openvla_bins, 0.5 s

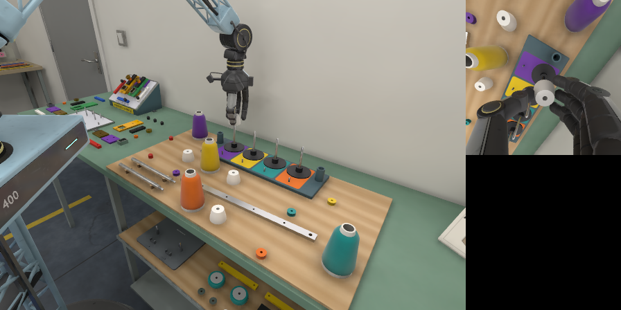R 7 -147 1005, -1 87 50, 22 -49 85, 36, tips 0 -28 175, 30 25 177, 0 31 178, -30 24 177. Base. Camera 526, 2 -87 -49

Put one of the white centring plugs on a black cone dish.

127 172 153 132 128 128 37 128 127 129 128 128 128 128 129 129 128 128 128 128 128 128
